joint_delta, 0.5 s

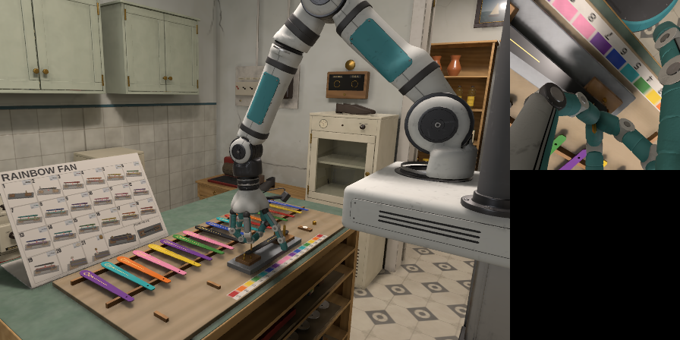R joints -8 37 120 2 29 -73, 470 66 79, -11 0 -99, 18 98 -2, 0, tips 0 -6 132, 89 -29 145, 5 6 132, -6 8 133, -99 -32 140. Torso joints 820. Base. Camera -70 803 480, 58 -79 -21, -81 -59 2

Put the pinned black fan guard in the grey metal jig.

R493498512494472520500t500508494i500500500m497497497r503492494l500500500 B500500500
